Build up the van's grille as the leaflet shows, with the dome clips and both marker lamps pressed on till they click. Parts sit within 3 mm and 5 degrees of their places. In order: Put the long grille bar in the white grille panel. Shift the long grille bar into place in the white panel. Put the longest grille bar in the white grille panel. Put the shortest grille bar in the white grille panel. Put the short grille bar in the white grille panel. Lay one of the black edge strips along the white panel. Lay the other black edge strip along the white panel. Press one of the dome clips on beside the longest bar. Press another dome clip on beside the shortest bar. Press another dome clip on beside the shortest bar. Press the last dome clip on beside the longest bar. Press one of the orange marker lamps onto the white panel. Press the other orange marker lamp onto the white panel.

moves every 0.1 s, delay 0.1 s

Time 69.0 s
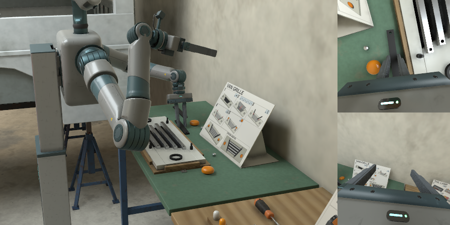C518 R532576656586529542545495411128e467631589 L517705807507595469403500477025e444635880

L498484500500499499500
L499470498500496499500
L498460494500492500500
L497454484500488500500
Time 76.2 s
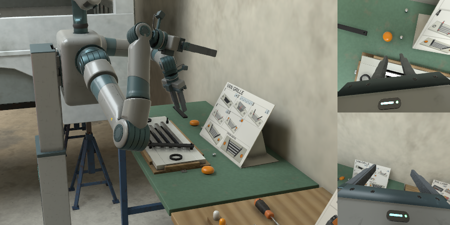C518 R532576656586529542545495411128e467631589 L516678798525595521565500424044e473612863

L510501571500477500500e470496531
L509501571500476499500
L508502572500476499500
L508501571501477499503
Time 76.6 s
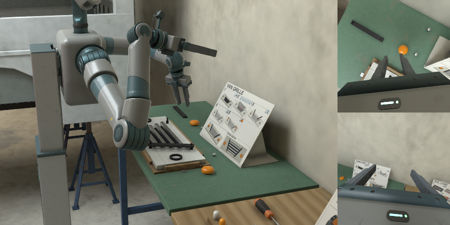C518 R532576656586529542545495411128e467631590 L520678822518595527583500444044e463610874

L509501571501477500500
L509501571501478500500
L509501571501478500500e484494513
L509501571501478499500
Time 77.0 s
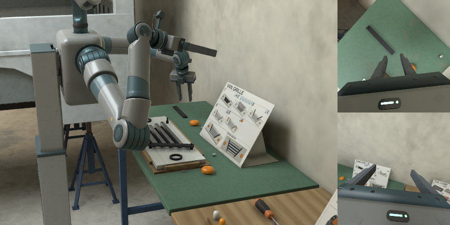C518 R532576656586529542545495411128e467631590 L524679845510595531595501468047e454610881

L509500571501479499500
L509501570500479499500
L509501570500480499500
L509501570500481499500
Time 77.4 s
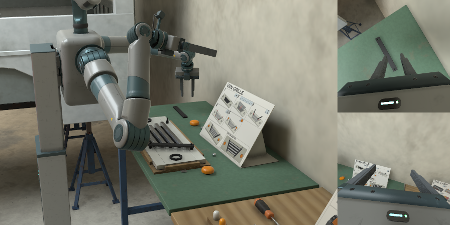C518 R532576656586529542545495411128e467631589 L527679869502595532600500493047e450608884

L510502569501482499500
L510501568501483499500
L510501565501484499500
L509500560501486499500
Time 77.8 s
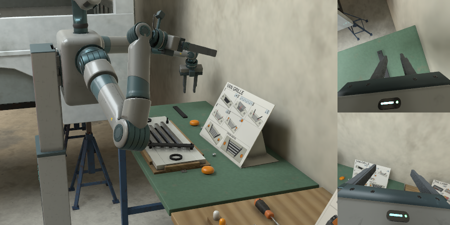C518 R532576656586529542545495411128e467631589 L531680892495595532599500514047e450608884

L506500548501489499500
L504500534501493500500
L502500519
hold
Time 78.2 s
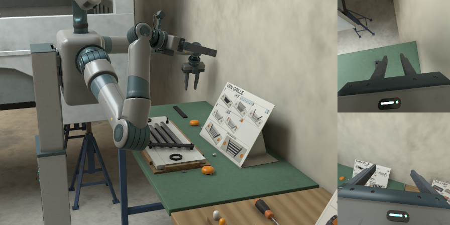C518 R532576656586529542545495411128e467631589 L534681907491595531596501526047e454608882

hold
L500499500501500499500
L499499500
hold
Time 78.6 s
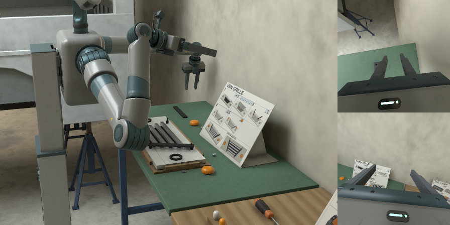C518 R532576656586529542545495411128e467631589 L534681909491595531596500527047e455608881

hold
B497497500
B490489500
B480478500
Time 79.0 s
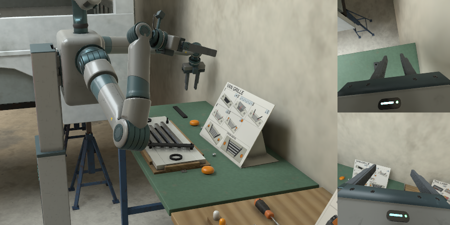C518 R532576656586529542545495411128e466631589 L534681908491595531596500527047e454608881

B471468500
B465461500
B462458500
B462459500
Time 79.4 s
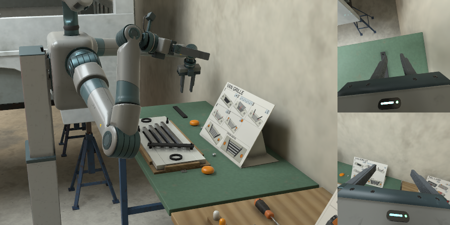C518 R523576637586529542545495411128e459631574 L525680890492594532596499527047e447608866

B467464500
B474472500
B484482500
B493492500
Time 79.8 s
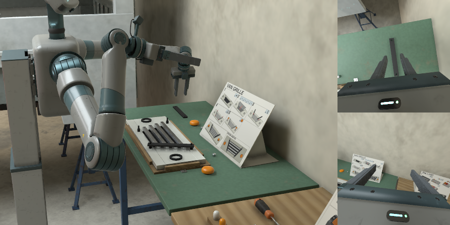C518 R515576619586529542545495411128e450631554 L517680872492594532596499527047e438608846

hold
hold
hold
hold
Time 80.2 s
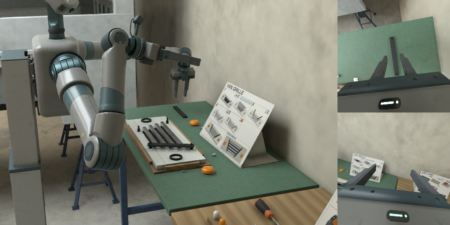C518 R515576620586530542545495411128e449630552 L517682872491595532596500527047e437608843

hold
hold
hold
hold
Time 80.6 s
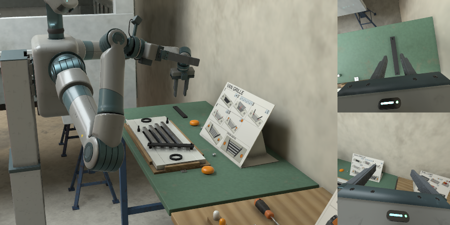C518 R514576618586529542545495411128e449631552 L516680871492594532596499527047e437608844

hold
hold
hold
L498504501
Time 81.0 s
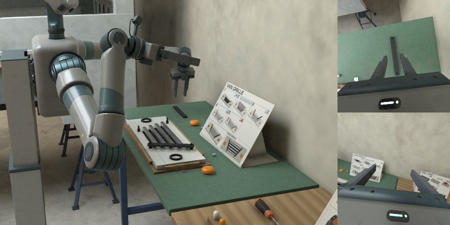C518 R514576619586529542545495411128e449631552 L516681871492594532596500527047e437608844

L499511503
L499523504
L499533505
L498539504
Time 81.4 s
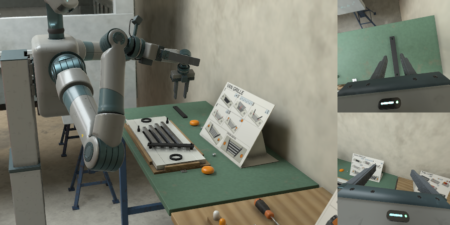C518 R514576619586529542545495411128e449631552 L516685872491594532596500527047e437610843

L498540502
L498538501
L499533500
L499525500
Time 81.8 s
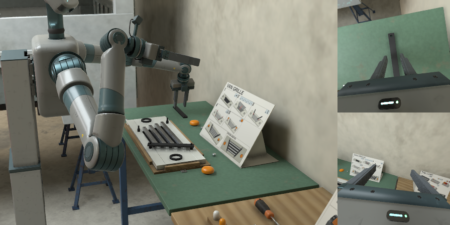C518 R514576619586529542545495411128e449631552 L516699873491594532596500527047e439616840

L499518500
L499510500
hold
hold
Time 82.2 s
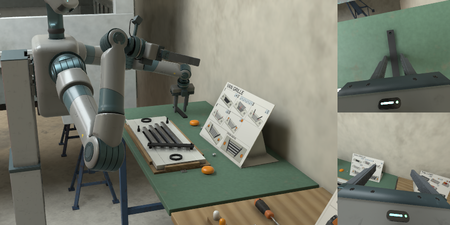C518 R514576619586529542545495411128e449631552 L516705873491594532596500527047e440620838

L498499500500500500467
hold
hold
L499499500
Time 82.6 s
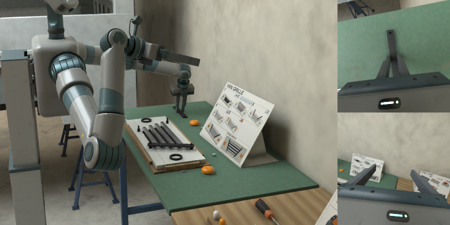C518 R514576619586529542545495411128e449631552 L516705873491594532596500527025e440620838

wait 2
L499492500
L498482499500501500500
L497468497500504500500
L496457492500508500500
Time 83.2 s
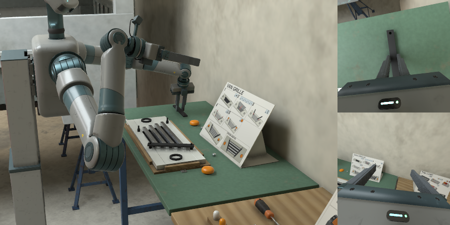C518 R515576619586529542545495411128e449631552 L516702873492594532596500526025e440619839

L491452483499512500500
L487455471499516500500
L481462459499518500500
L477469450499520501500
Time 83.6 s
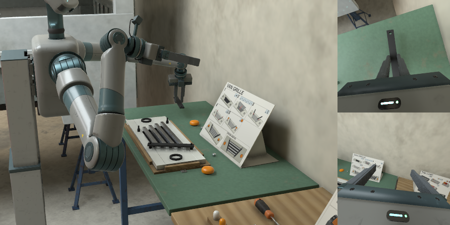C518 R514576619586529542545495411128e449631552 L514687866497594533599499512025e432612846

L474477443499522501500
L473485439499523501500
L472491438499524501500
L472495437499524501500e485496508
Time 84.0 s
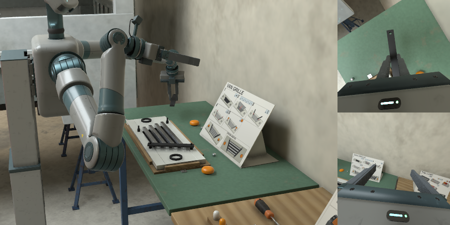C518 R514576619586529542545495411128e449631552 L506680848505594533599499487025e423609853

L472498438499525501500
L472500437499525501500
L472501436499525501500
L472502435499524501500
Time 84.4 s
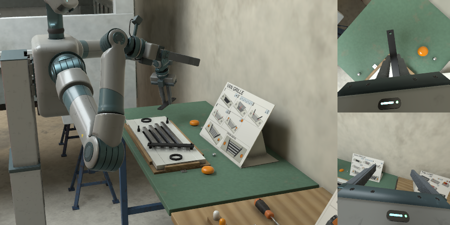C518 R514576619586529542545495411128e449631552 L497679827514594530591499459025e418608855

L471502435499524501500
L471503435499523501500
L473504440500520501500e515506492
L476505446500517501500e517507491
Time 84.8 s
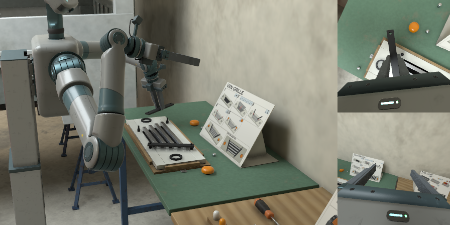C518 R514576619586529542545495411128e449631552 L488680806521594525577500436025e418610855

L480510455499515501500e515508491
L484516464499512500500
L489520477499508500500
L493519489
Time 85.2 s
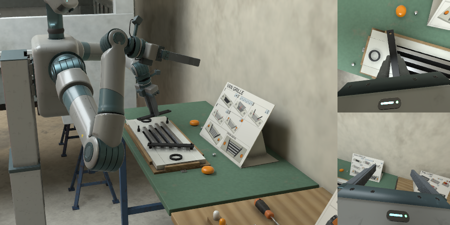C518 R514576619586529542545495411128e449631552 L481683791525595521565500424025e423613852

L497513497
L498507499500501500500
hold
hold
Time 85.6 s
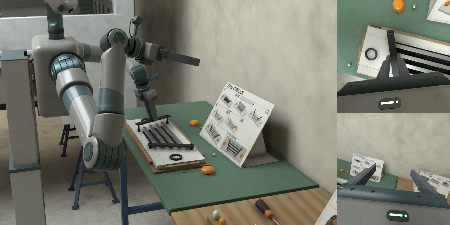C518 R514576619586529542545495411128e449631552 L480688790525595521564500423025e424616850

hold
L499499501
L499501501
L499503501
L498505501
L498506501
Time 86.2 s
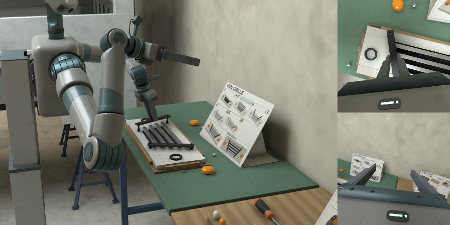C518 R514576619586529542545495411128e449631552 L480688790525595521563500423025e424617850

L499506501
L499506500
L499506500
L498506500
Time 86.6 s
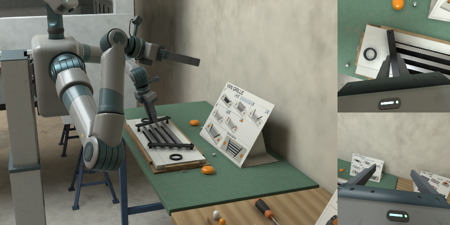C518 R514576619586529542545495411128e449631552 L480691790525595521563500423025e423618850

L499506500
L499506500500500499500
hold
hold
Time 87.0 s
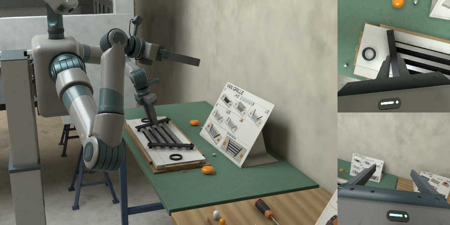C518 R514576619586529542545495411128e449631552 L480693790525595521563500423025e423620850

hold
hold
L499500501500500500510
hold
hold
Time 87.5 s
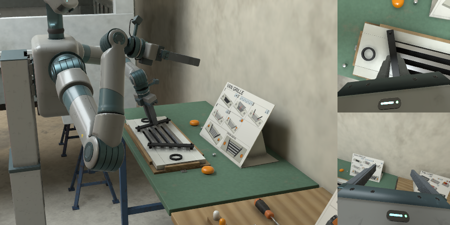C518 R514576619586529542545495411128e449631552 L480694789526594521563500423033e423620850

hold
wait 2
L498492500
L500485501
L510478503500501499500e506483501
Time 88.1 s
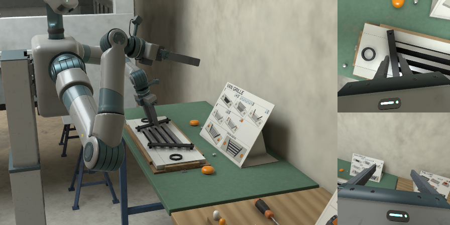C518 R514576619586529542545495411128e449631552 L480693790526594521563500423035e423620850

L523476507501503499500e509481500
L538481511501506499500
L550488514501508499500
L558496516501509498500
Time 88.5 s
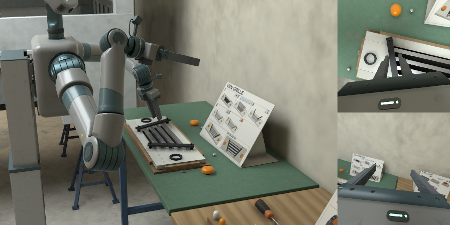C518 R514576619586529542545495411128e449631552 L487686791527594521561500421035e425614850

L563500518501510497503e516496491
L565502518502511496500e519496489
L567503518502512496500e520496488
L567504518502513496500
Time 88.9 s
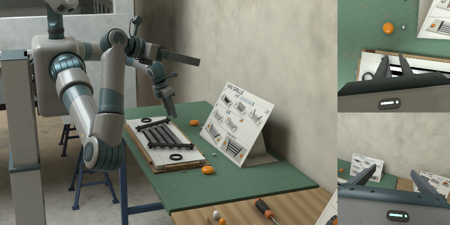C518 R515576619586529542545495411128e449631552 L507686796531593519552500415038e431613847

L567505518502513496500
L567506518501513496500
L567506518501513495500
L566507518501513495500e527503477
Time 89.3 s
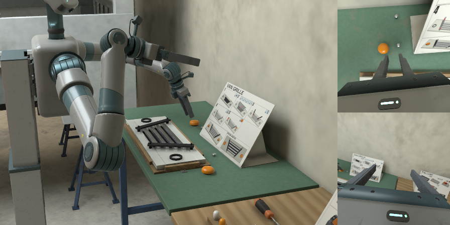C518 R514576619586529542545495411128e449631552 L530688802536592515539500408038e438612842

L566506517501512495500
L566506518502512495500
L566506518501511495500
L563506517501510496500
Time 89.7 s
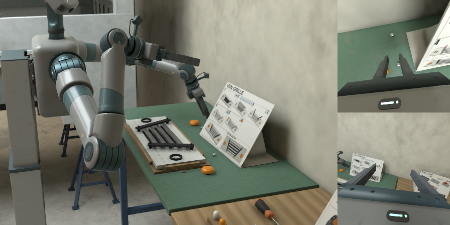C518 R514576619586529542545495411128e449631552 L553690807541590510525499403038e447613833

L557505515501509496500
L544504512
L530503509501504497500
L516501506
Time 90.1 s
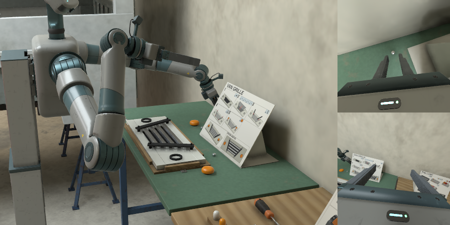C518 R515576619586529542545495411128e449631552 L573692812545589506515499401038e459616819

hold
L501499501
hold
hold
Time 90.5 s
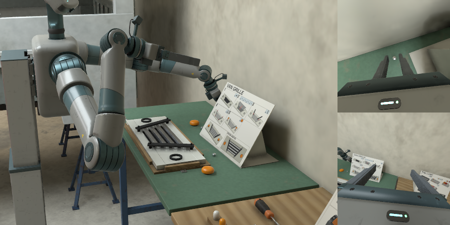C518 R514576619586529542545495411128e449631552 L577693813546588506513500401038e462617815

hold
L502505501
L504511501500501500500
L504522500
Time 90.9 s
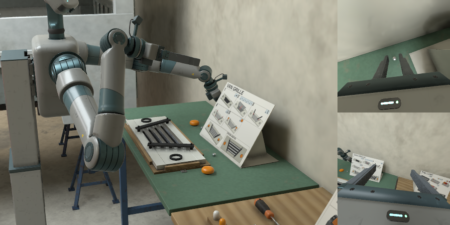C518 R514576619586529542545495411128e449631552 L578694814547588506513500401038e462617814

L501528500
L499528500
L498521500
L498512501
